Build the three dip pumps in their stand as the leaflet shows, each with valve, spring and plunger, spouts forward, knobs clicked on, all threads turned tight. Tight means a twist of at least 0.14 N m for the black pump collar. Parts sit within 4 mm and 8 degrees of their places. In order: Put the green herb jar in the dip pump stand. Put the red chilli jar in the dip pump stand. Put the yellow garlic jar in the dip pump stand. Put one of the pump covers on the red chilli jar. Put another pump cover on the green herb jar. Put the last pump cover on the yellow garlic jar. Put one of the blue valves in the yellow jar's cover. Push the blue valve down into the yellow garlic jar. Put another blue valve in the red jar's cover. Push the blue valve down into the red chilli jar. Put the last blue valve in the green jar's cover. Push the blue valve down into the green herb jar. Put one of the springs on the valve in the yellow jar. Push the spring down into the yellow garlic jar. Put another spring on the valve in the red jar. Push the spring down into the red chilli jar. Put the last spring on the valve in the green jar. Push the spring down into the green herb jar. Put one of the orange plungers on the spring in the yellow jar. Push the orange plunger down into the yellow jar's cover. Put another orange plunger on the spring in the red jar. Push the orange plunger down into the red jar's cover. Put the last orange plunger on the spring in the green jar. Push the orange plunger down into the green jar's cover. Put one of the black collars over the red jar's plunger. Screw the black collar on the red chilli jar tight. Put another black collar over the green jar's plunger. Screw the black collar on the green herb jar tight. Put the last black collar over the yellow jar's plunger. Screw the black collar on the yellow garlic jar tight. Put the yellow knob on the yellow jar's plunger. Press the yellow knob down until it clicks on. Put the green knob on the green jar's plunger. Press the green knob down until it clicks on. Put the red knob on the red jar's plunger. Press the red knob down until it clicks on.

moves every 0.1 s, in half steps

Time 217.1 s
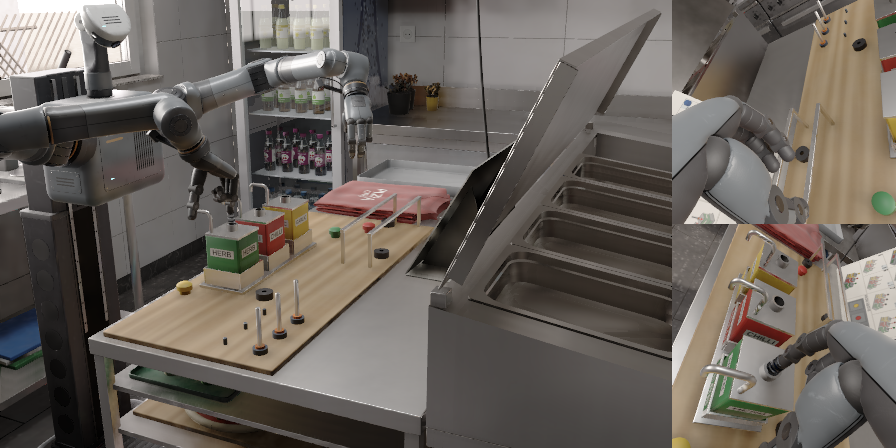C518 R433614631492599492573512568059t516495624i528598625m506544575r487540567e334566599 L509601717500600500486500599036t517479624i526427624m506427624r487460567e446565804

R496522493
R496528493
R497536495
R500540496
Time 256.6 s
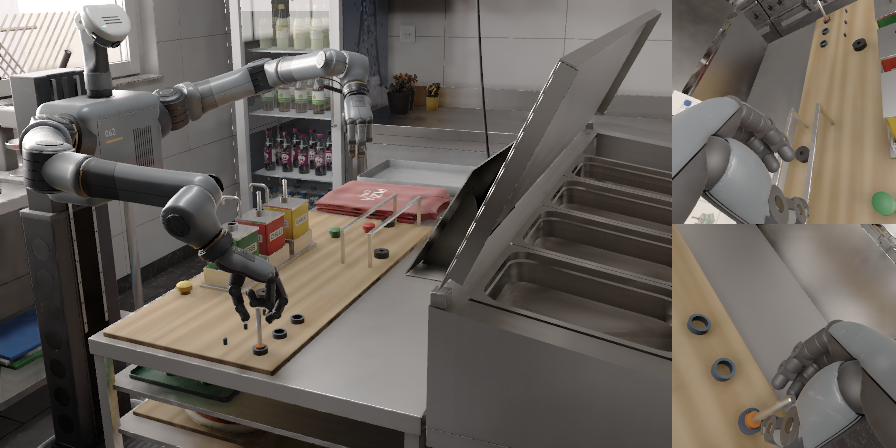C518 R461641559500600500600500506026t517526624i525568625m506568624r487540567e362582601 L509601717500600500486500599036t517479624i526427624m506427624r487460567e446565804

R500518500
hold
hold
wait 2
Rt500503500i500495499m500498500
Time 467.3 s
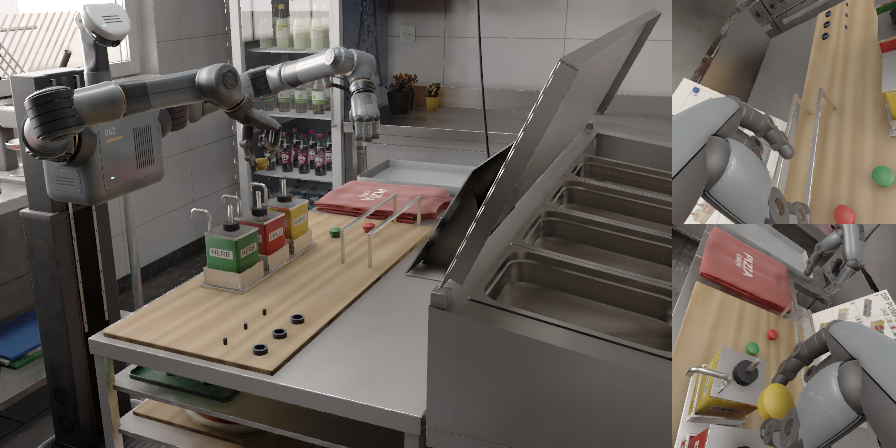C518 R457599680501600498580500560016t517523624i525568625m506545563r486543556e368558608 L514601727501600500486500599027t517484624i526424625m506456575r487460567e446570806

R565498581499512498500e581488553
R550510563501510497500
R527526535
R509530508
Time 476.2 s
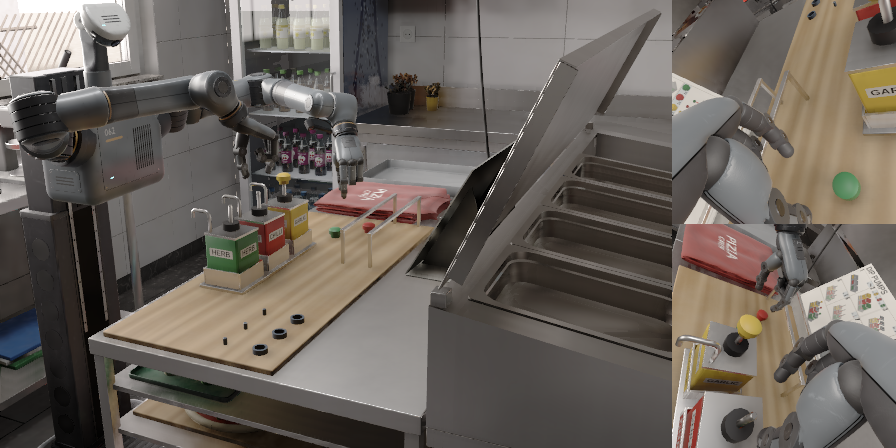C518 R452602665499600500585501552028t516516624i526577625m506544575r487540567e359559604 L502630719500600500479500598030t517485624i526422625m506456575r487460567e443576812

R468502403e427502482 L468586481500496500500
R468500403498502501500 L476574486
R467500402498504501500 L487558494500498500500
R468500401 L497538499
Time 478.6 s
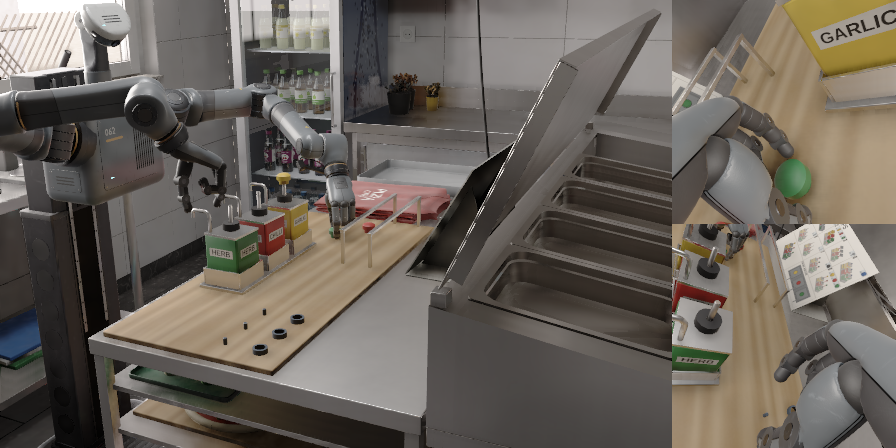C518 R432602604497600498588504547028t516516624i526577625m506544575r487540567e326560602 L498653716500600500477500597030t517485624i526422625m506456575r487460567e444584811

hold
Lt500497500i500503500
Lt500494500i500505500
hold
Lt500495500i500505500
Lt500496500i500505500
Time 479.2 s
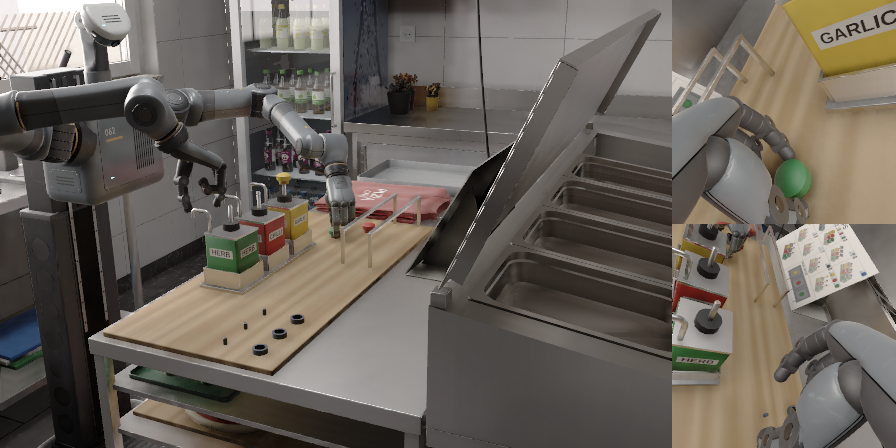C518 R432602604497600498588504547028t516516624i526577625m506544575r487540567e326560602 L498653716500600500477500597021t517479624i526428625m506456575r487460567e444584811

Lt500496500i500505500
Lt500496500i500505500
Lt500499500i500502500
Lt501495499i500505499m500500499r500500499
Lt501491498i499509498m500500497r500500497
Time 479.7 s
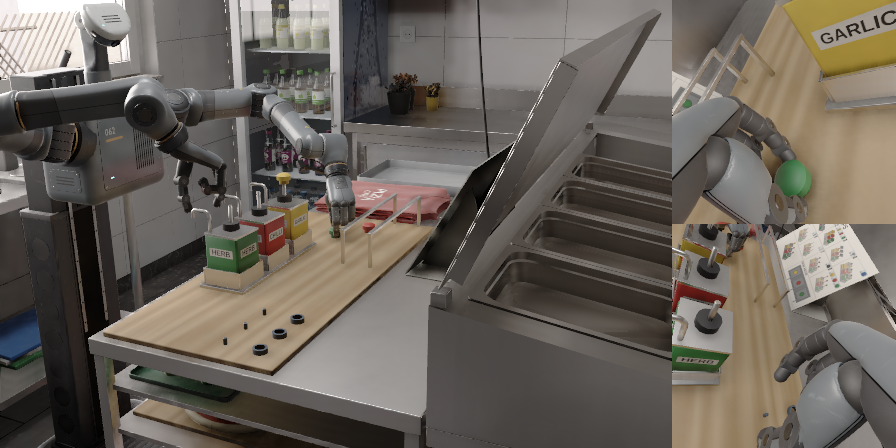C518 R432602604497600498588504547028t516516624i526577625m506544575r487540567e326560602 L498653716500600500477500597017t517477624i525431625m506456575r487460566e444584811

hold
Lt501490498i499511497m500500497r500500497
Lm500500497r500500497
Lm500500497r500500497
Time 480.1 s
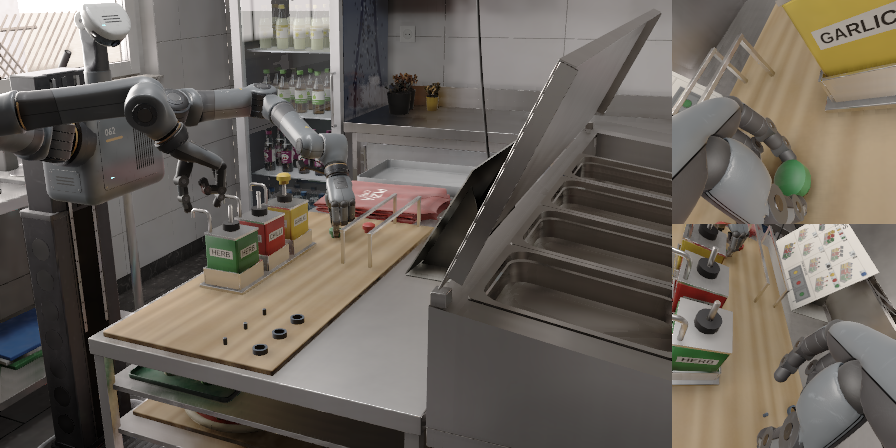C518 R432602604497600498588504547028t516516624i526577625m506544575r487540567e326560602 L498653716500600500477500597016t516477623i525432625m506456571r487460562e444584811

Lm500500497r500500497
L500498500
L500486500m500500497r500500497
L499472498
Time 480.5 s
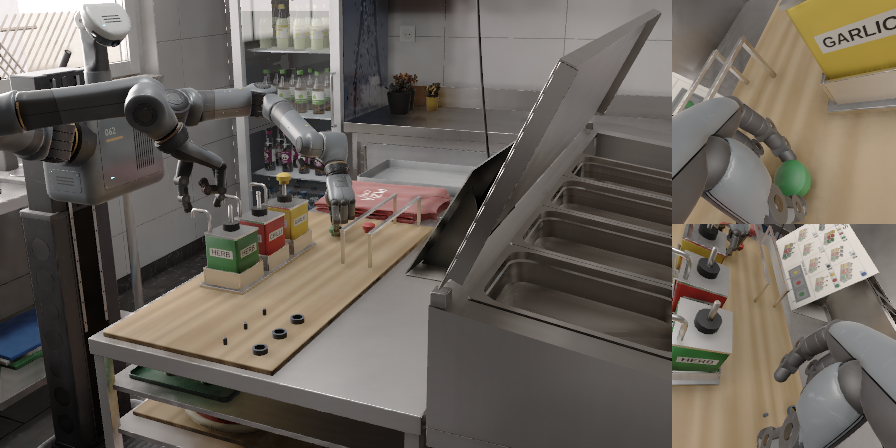C518 R432602604497600498588504547028t516516624i526577625m506544575r487540567e326560602 L498651716500600500477500597016t516477624i525432625m506456567r487460559e444584811

L492454491
L485438481m500500497r500499498
L477422467
L470416460
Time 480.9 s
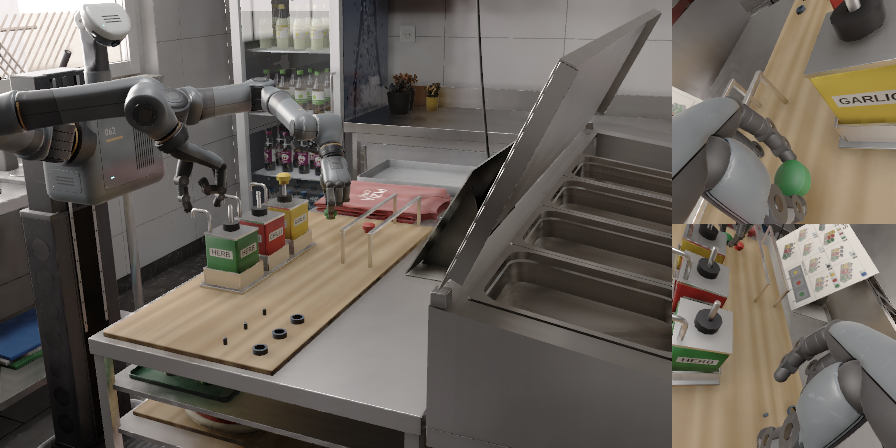C518 R432602605497600498588504547028t516516624i526577625m506544575r487540567e326560602 L494637711501600500477500597016t516477624i525432625m506456564r487459557e444580811

L467414454t502490498m500499499r500498499e506470487
L467412454
L468412456
L465414455
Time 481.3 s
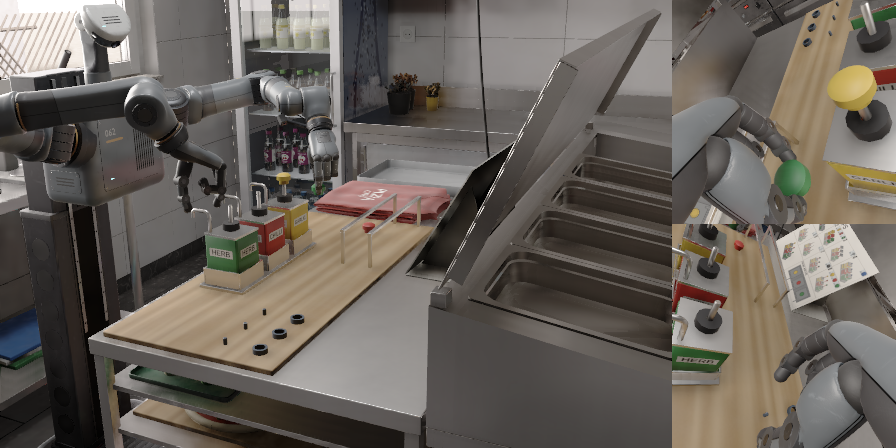C518 R432602604497600498588504547028t516516624i526577625m506544575r487540567e326560602 L486618702501600500477500597017t516477623i525432625m506455563r486457556e446574808

L463418452
L460424447
L452440436
L447456427e523482448
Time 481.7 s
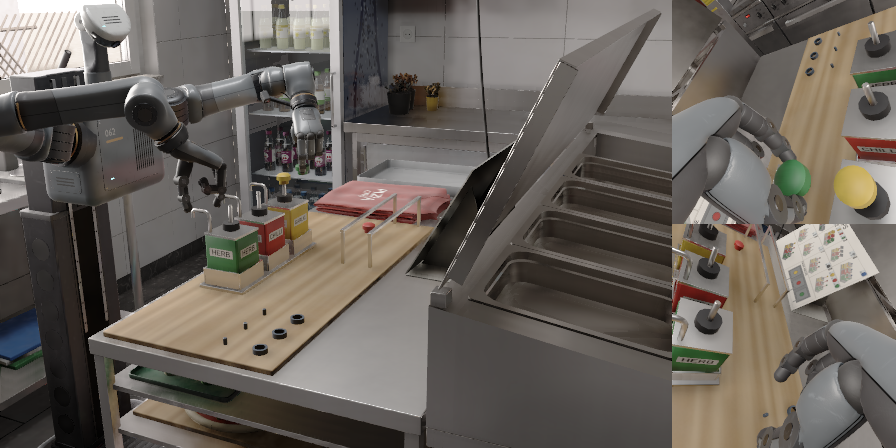C518 R432602605497600498588504547028t516516624i526577625m506544575r487540567e326560602 L477603689500600500477500597017t516477623i525432625m506455563r486457556e450571800

L441474421
L440486419
L437494418
L437492419
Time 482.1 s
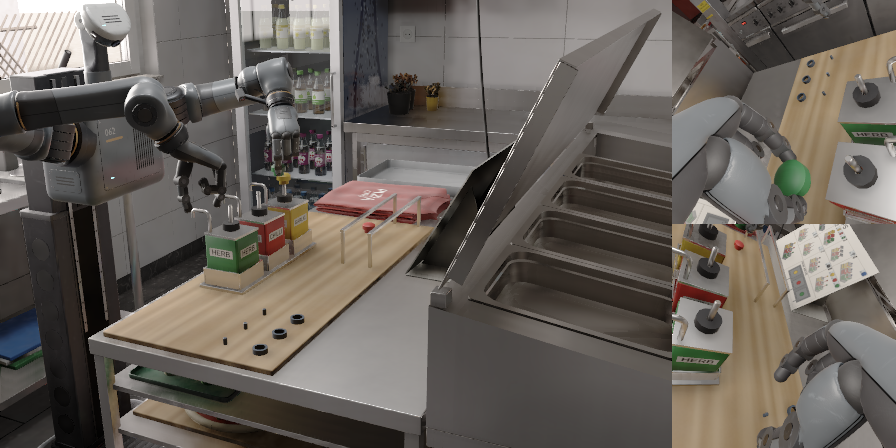C518 R432602604497600498588504547028t516516624i526577625m506544575r487540567e326560602 L463600671500600500477500597017t516477623i525432625m506455563r486457556e455569786

L438492420
L440492419e508488422
L439490418e503484420
L438492420
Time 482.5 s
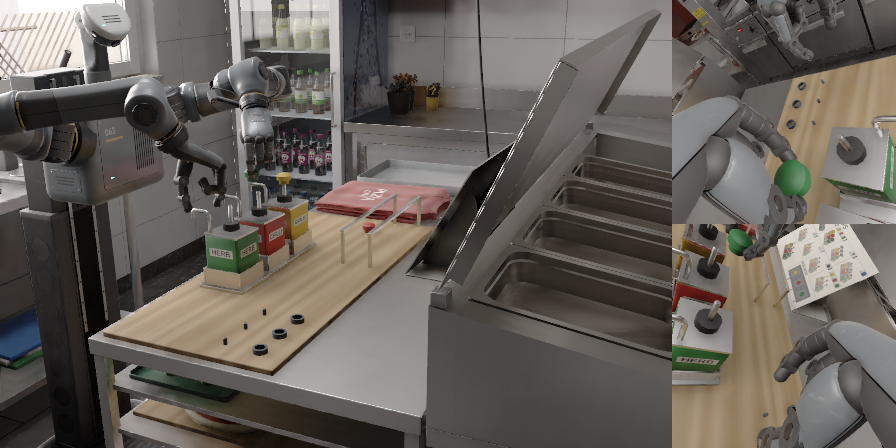C518 R432602604497600498588504547028t516516624i526577625m506544575r487540567e326560602 L450598654500600500477500597017t516477623i525432625m506455563r486457556e457567768

L439494422
L446500430
L465516455
L486528483
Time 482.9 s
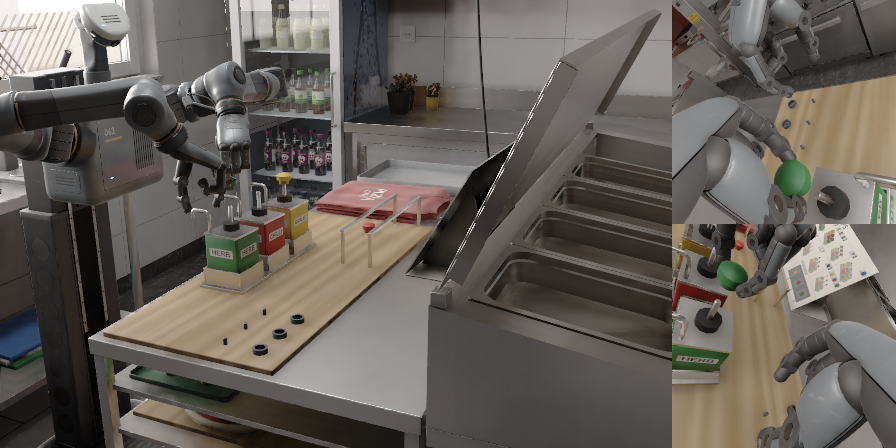C518 R432603604497600498588504547028t516516624i526577625m506544575r487540567e326560602 L440600641500600500477500597017t516477623i525432625m506455563r486457556e455566753

L497520499
L502508503
hold
R497500499
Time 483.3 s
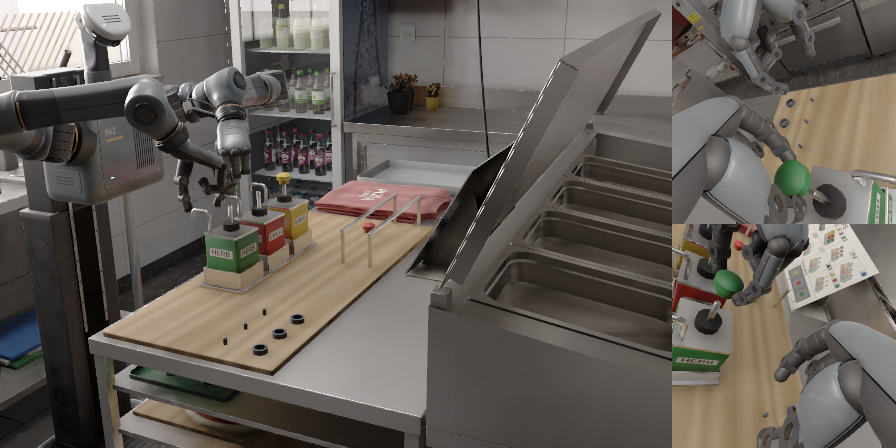C518 R432602605497600498588504547028t516516624i526577625m506544575r487540567e326560602 L440602641500600500477500597017t516477623i525432625m506455563r486457556e455567753

hold
hold
L501500502
L501506502
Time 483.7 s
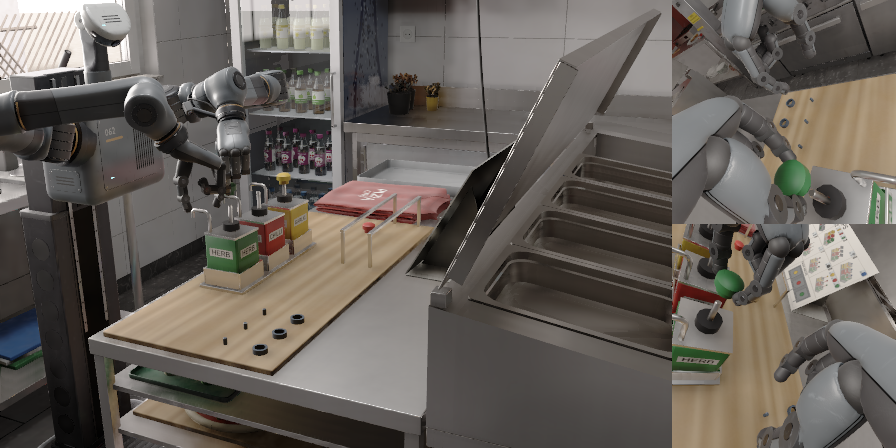C518 R432602604497600498588504547028t516516624i526577625m506544575r487540567e326560602 L440602641500600500477500597017t516477623i525432625m506455563r486457556e455567753

L501510502
L500510500497500499500t503490498
L500510500
L499510503
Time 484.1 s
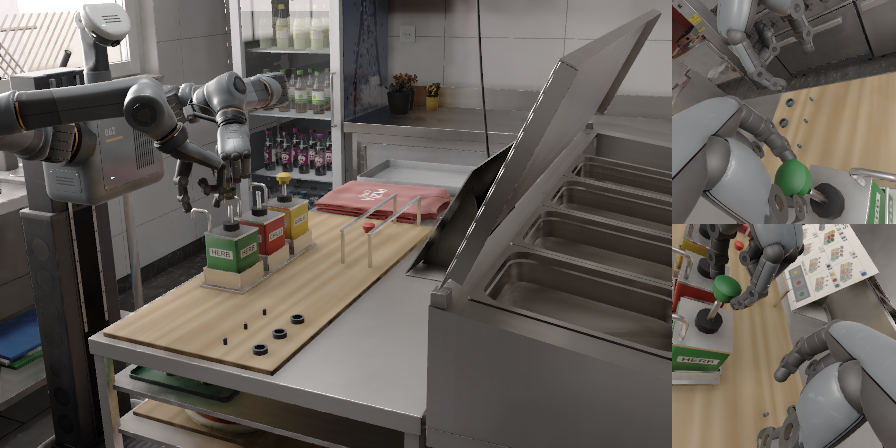C518 R432602604497600498588504547028t516516624i526577625m506544575r487540567e326560602 L440605641500600498477502597017t517477624i525432625m506455563r486457556e456569754

L499510503
L499510503
L499510503
L498508504e501500506
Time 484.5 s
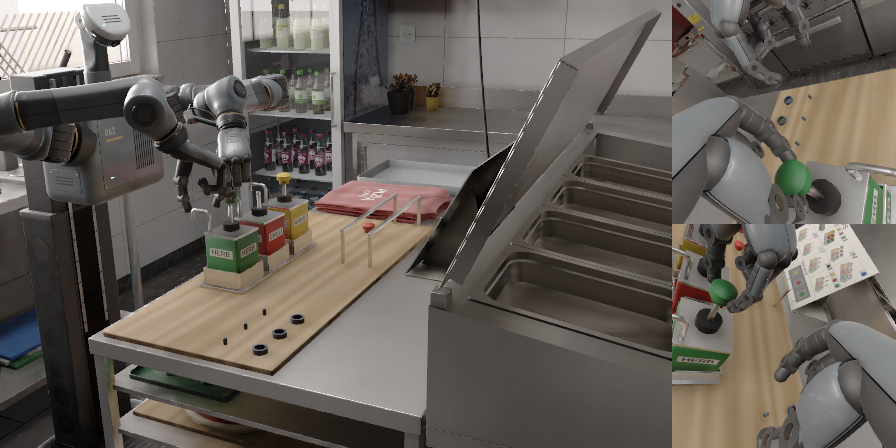C518 R432602604497600498588504547028t516516624i526577625m506544575r487540567e326560602 L440607642500600498477502597017t517477624i525432625m506455563r486457556e456570754

L497508502e500496504
L500506500
L503506498
L503506498
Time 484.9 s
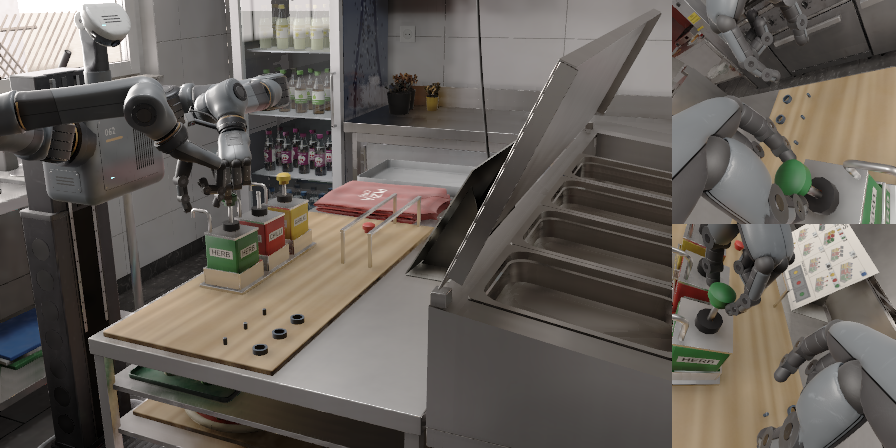C518 R432602604497600498588504547028t516516624i526577625m506544575r487540567e326560602 L441608642500600498477502597017t517477624i525432625m506455563r486457556e456570755

L501506497
hold
L500502500
L501502502
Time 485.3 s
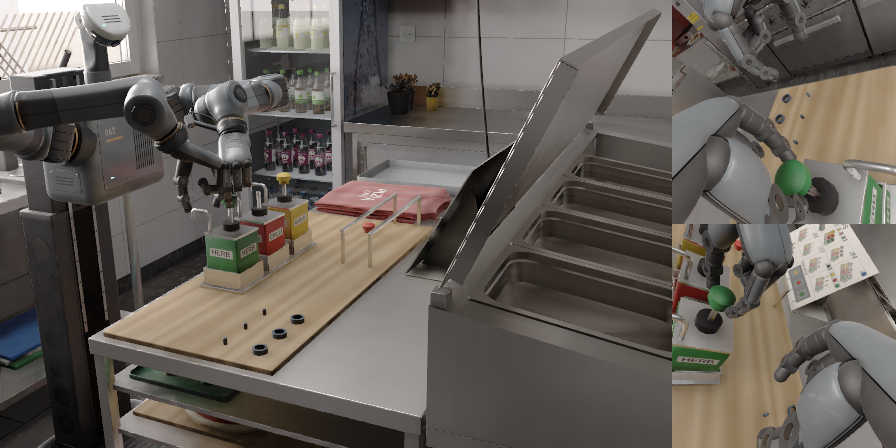C518 R432602604497600498588504547028t516516624i526577625m506544575r487540567e326560602 L441609641500600498477502597017t517477624i525432625m506455563r486457556e456570754

L501504502
L500506500
L500508500
L498506501
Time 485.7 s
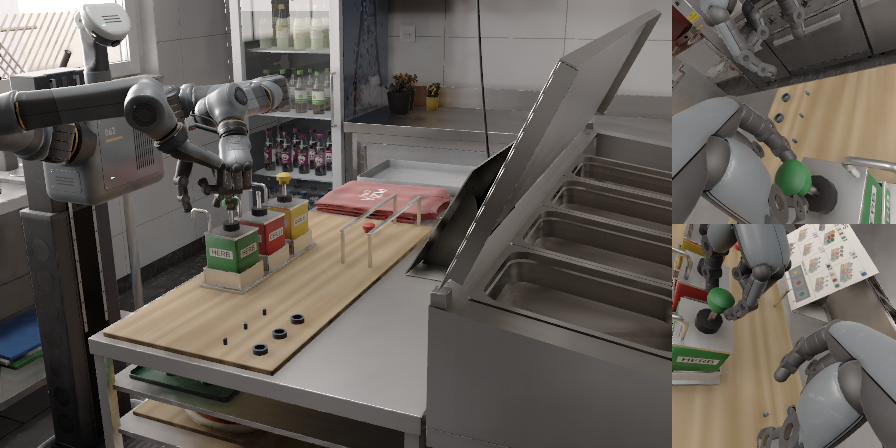C518 R432602604497600498588504547028t516516624i526577625m506544575r487540567e326560602 L441610641500600498477502597017t517477624i525432625m506455563r486457556e456571755

L498504501
hold
L500500500
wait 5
Lt500493499i499507498
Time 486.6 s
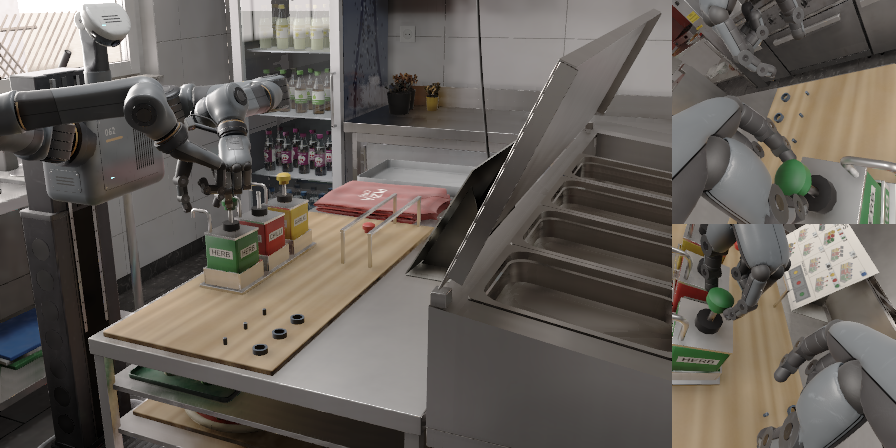C518 R432602604497600498588504547028t516516624i526577625m506544575r487540567e326560602 L441610642500600498477502597017t517477624i525432625m506455563r486457556e456571755

Lt500498500i500503500
Lt500501500i500499500
Lt501501500i500499500
Lt501502500i500498500
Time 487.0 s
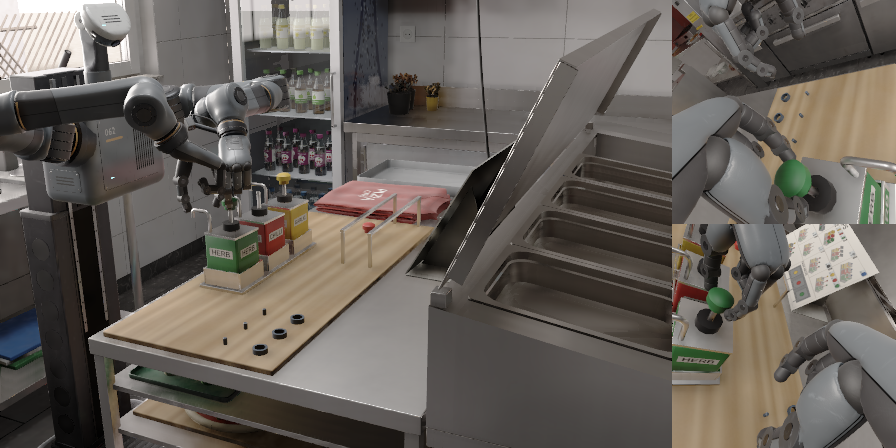C518 R432602604497600498588504547028t516516624i526577625m506544575r487540567e326560602 L441610642500600498477502597019t517479624i526430625m506455563r486457556e456571755

Lt500502500i500498500
Lt500506500i501494500m500500502r500501502
Li501493500m500501506r500501505
Lm500500506r500501505
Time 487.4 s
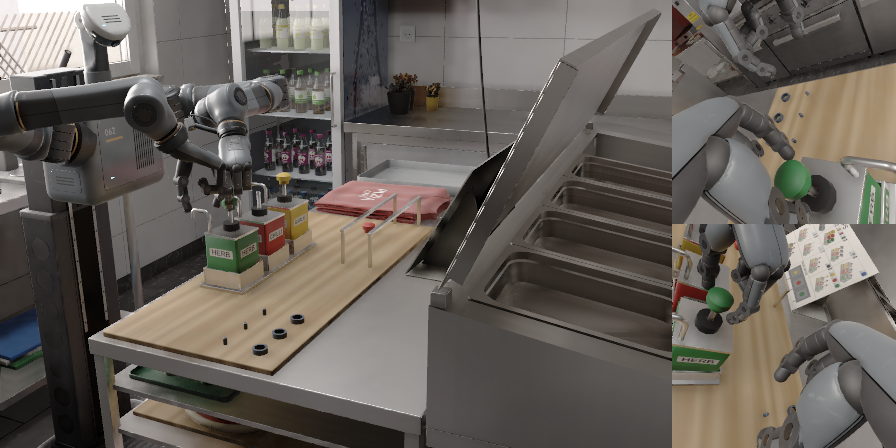C518 R432602604497600498588504547028t516516624i526577625m506544575r487540567e326560602 L441610641500600498477502597027t517484624i526424625m506456567r487458559e456571755

Lm500500506r500501505
Lm500500506r500501505
Lr500501505
Lr500501504
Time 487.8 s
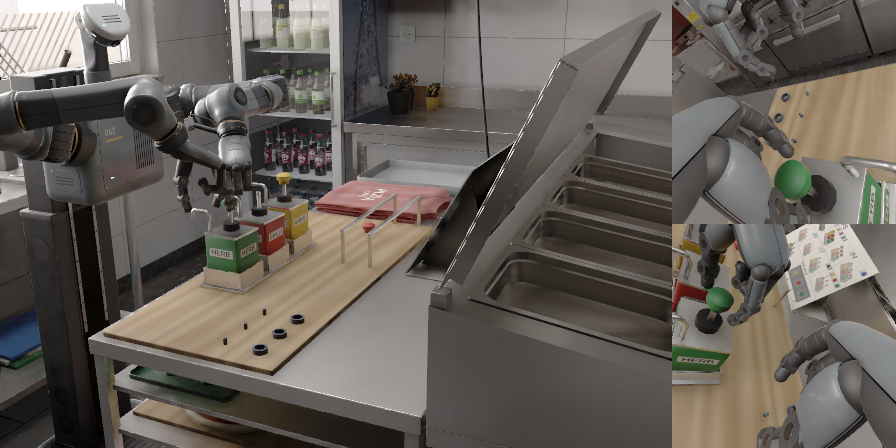C518 R432602604497600498588504547028t516516624i526577625m506544575r487540567e326560602 L441610641500600498477502597029t517485624i526423625m506456574r487459565e456571755

hold
Lm500500501
hold
L500498500
L500488500
L500476500
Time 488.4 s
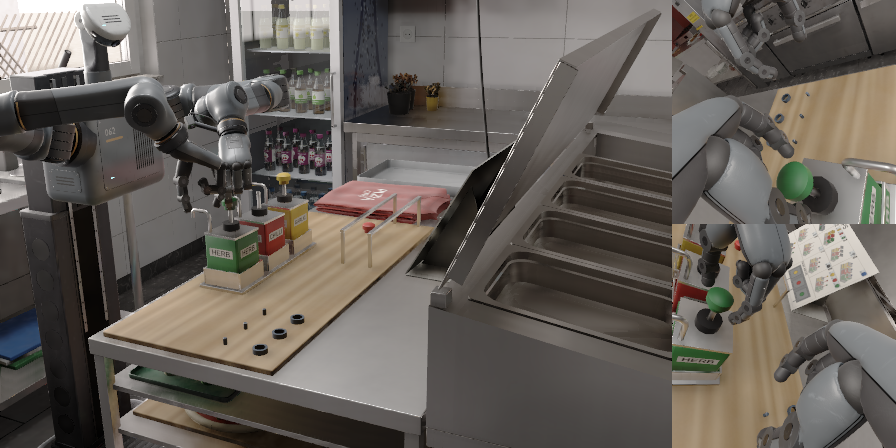C518 R432602604497600498588504547028t516516624i526577625m506544575r487540567e326560602 L441609641500600498477502597029t517485624i526423625m506456575r487460567e456571754

L500470507
L499474514
L497484523
L498490529
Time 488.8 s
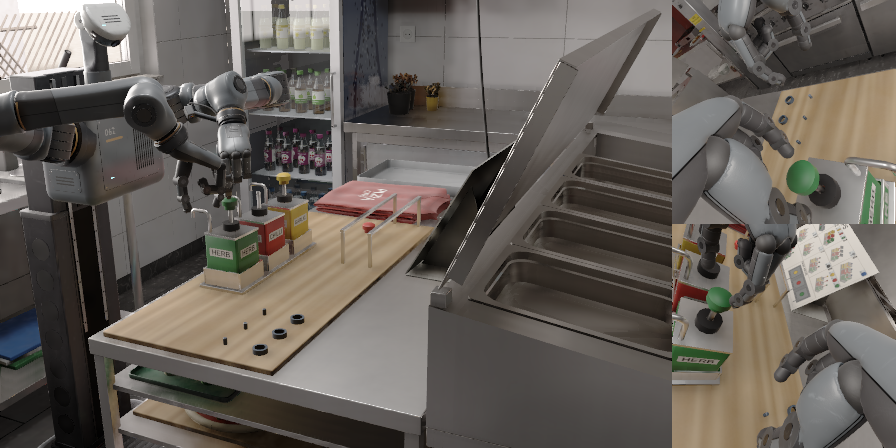C518 R432602604497600498588504547028t516516624i526577625m506544575r487540567e326560602 L440604645500600498477502597029t517485624i526423625m506456575r487460567e456569757

L499496531503500501500
L498498529
L498500517
hold
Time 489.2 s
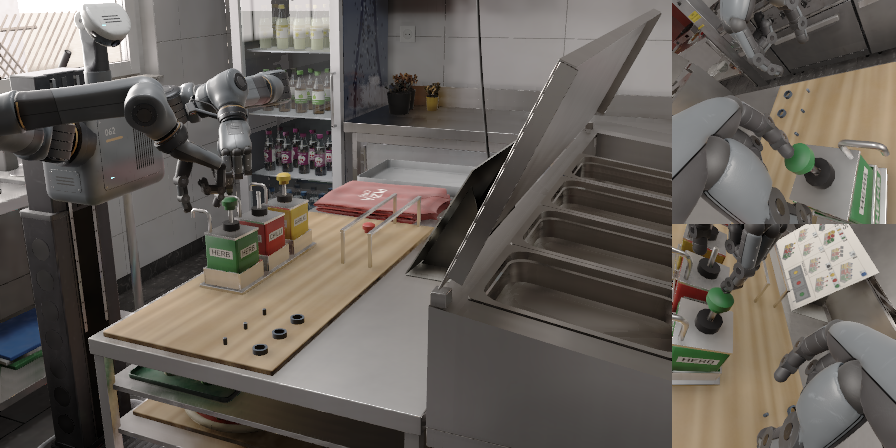C518 R432602605497600498588504547028t516516624i526577625m506544575r487540567e326560602 L440604650500600499477501597029t517485624i526423625m506456575r487460567e457568762

hold
hold
hold
L497506502
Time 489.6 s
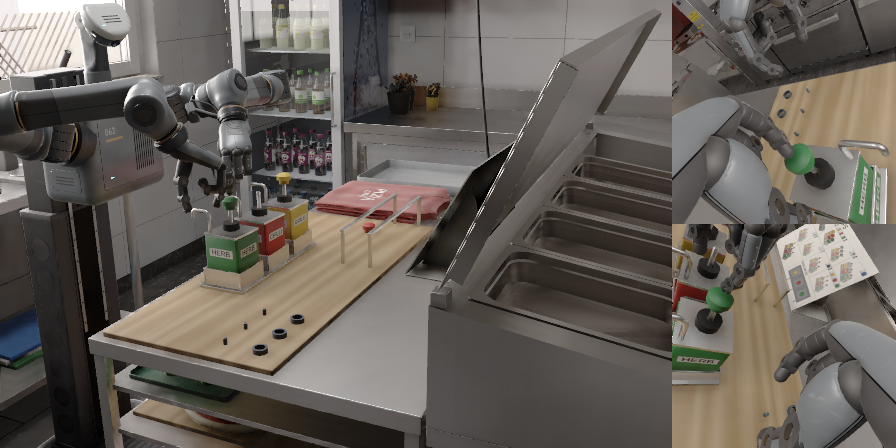C518 R432602604497600498588504547028t516516624i526577625m506544575r487540567e326560602 L440604650500600499477501597029t517485624i526423625m506456575r487460567e457568762

L497512502
L499514503
L499514503
L500518504
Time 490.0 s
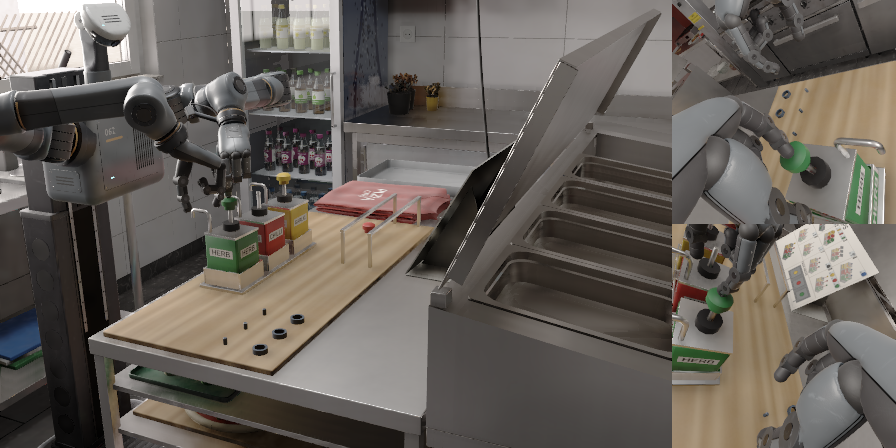C518 R432602605497600498588504547028t516516624i526577625m506544575r487540567e326560602 L439606650500600498477502597029t517485624i526423625m506456575r487460567e457569762

L503524505
L503530505
L503534505
L505534504
